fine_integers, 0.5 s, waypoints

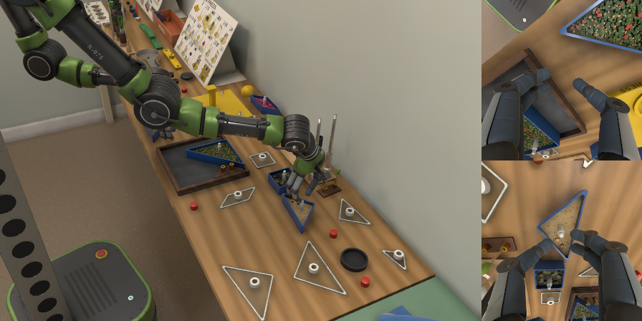R 572 -565 879, -10 0 -100, -99 4 10, 26, tips 0 -22 145, 12 21 146, -12 21 146. L 447 -37 852, -3 -2 -100, 75 66 -3, 32, tips 0 25 145, 12 -24 147, -12 -24 146. Base. Camera -157 -1233 1774, 47 62 -62, 80 -60 0
57243,-56469,87888,21245,-22150,-1044,2566,0,-2207,14513,1151,2077,14630,-1152,2061,14624,44747,-3698,85155,-12967,-28431,447,3221,0,2529,14507,1152,-2435,14690,-1151,-2369,14642,0,0,0

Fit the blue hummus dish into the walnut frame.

57243,-56469,85288,21250,-22146,-1046,1074,0,-1410,14512,1151,1301,14630,-1152,1285,14626,44757,-3727,85163,-12871,-28418,400,3284,0,2556,14512,1152,-2446,14684,-1152,-2342,14639,0,0,0
